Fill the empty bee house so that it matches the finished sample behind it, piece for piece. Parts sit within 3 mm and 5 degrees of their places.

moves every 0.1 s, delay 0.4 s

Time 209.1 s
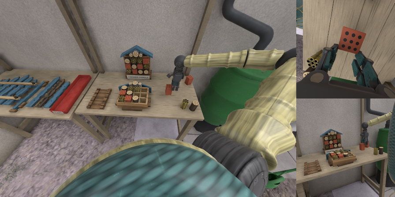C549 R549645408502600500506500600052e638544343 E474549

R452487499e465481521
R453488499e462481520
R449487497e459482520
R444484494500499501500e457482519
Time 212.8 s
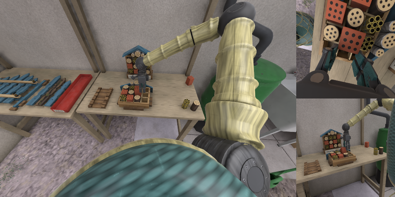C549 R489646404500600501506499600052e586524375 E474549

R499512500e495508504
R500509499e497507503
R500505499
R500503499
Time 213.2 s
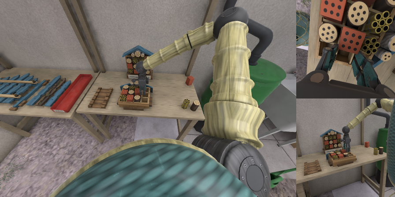C549 R489655404500600501506499600052e583529378 E474549

hold
hold
hold
hold
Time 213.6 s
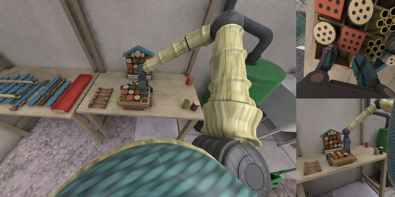C549 R488659404500600501505499600052e583530379 E474549

hold
R500500500500500500510
R500500500500500500504
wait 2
R500494499
R499482499
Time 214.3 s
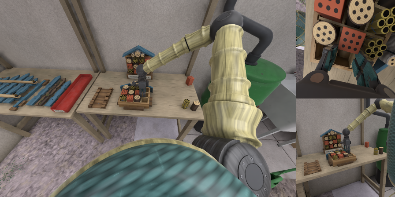C549 R489659404500600500506500600058e582530379 E474549

R503469498500500499505e512487491
R511461497e523484486
R524465494500498500500e534488482
R541480489500496500500e547496479
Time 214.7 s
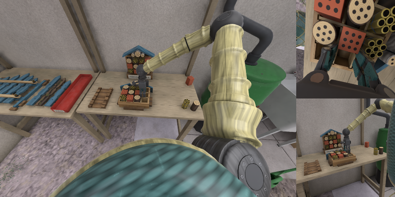C549 R489657404500600500506500600056e583529378 E474549

R552494487499495500500e553506477
R556500486499495499500e556511474
R555501486500495499500e557515471
R555500486500495499500e558519468
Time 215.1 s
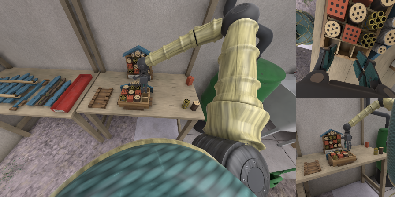C549 R494644403500600501504499600061e593524373 E474549

R556499486500495499500e559524464
R556500485499494499500e558532461
R551501486499495499500e553538461
R544501489500496499500e545541463
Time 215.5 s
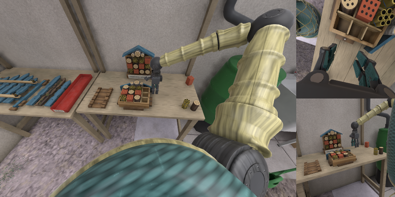C549 R519642397499600501496499600061e623530358 E474549

R538501490500496498500e540547465
R534501491500497498500e534554467
R529501492500497499500e526558470
R526501493499497499500e521564471
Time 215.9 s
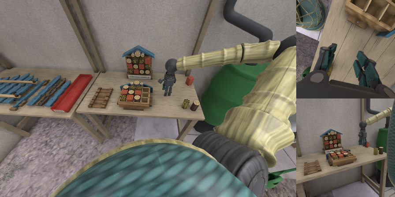C549 R539642392499600500489500599061e642542345 E474549

R525501493499498499500e515561473
R526502493500498499500e511555471
R536504490500497498500e513555461
R543505488500496499500e512549455
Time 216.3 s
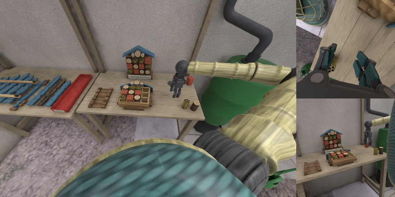C549 R554642388499600501484499599061e658566330 E474549

R542510488500497499500
R535515491500498499500
R521517495
R509516498
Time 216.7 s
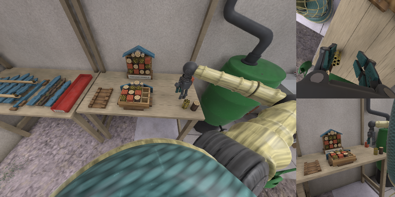C549 R568643385499600500479499598061e666598311 E474549

R501511499
R499504499500499499500
hold
R500499500
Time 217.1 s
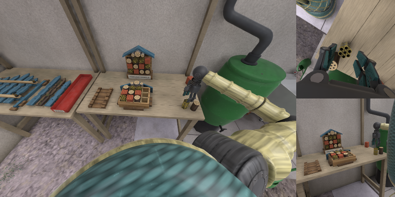C549 R580649382499600501477499597061e667608300 E474549

hold
hold
hold
R500504501
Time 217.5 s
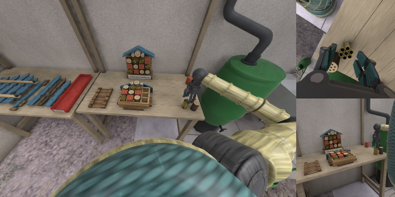C549 R581651382500600500476500597061e668608300 E474549

R501510502e499502500
R501517502e499504499
R501520501e499502499
R500517500e500500499
R499511499500500500500e500501499
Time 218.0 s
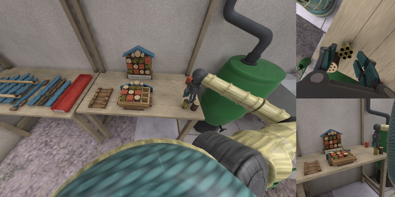C549 R581653382500600500476500597061e668607300 E474549

R499505499e500502499
hold
hold
R499500499500500500480
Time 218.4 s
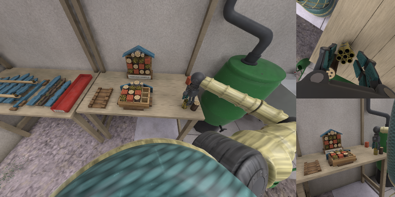C549 R581660383500600500476500597061e668608299 E474549

hold
hold
hold
hold
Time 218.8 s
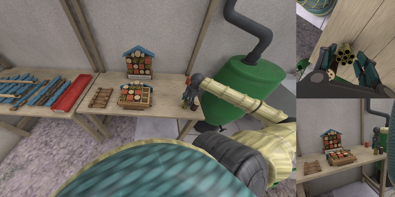C549 R581661383500600500476500597061e668608299 E474549

R500499500500500500493
R500499500500500500504
hold
hold
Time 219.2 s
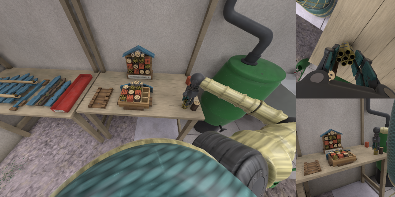C549 R581661382500600500476500597046e668608299 E474549

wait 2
R489497502500501500500
R478493505500502500500
R468490509500503499500
R462488510500503500500e491455545
R462488509500503501500
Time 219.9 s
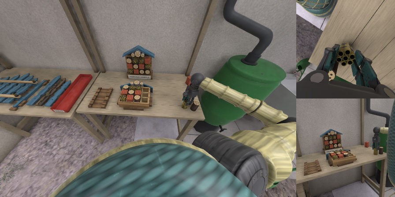C549 R580661383500600500476500597046e667607301 E474549

R467489507501503501500
R470490507501503501500
R470490508500503501500
R467490509500504501500e472440538
